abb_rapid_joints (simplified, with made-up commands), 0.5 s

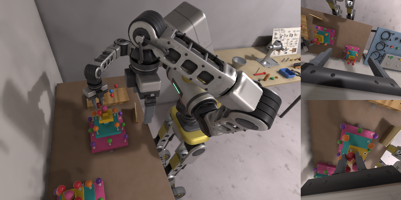R joints 92 38 -88 95 93 -90 -62, 474 -145 256, 1 7 -100, -88 -48 -5, 26. L joints 166 30 -130 79 148 -112 37, 345 209 606, 0 0 -100, 0 100 0, 110. Torso joints 464. Base. Camera 451 530 962, -27 -65 -71, -95 29 9
T_ROB_R: MoveAbsJ [91.7,37.9,-87.6,94.6,93.1,-89.6,-61.7], v10, fine, tool0;
T_ROB_R: g_MoveTo 26.3;
T_ROB_L: MoveAbsJ [165.6,29.7,-130.1,78.5,147.6,-111.6,36.6], v10, fine, tool0;
T_ROB_L: g_MoveTo 110.0;
Set_torso [464.2];
Set_base [0.0,0.0,0.0];

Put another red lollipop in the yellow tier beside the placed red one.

T_ROB_R: MoveAbsJ [91.7,37.9,-87.6,94.8,93.0,-89.5,-61.5], v10, fine, tool0;
T_ROB_R: g_MoveTo 38.8;
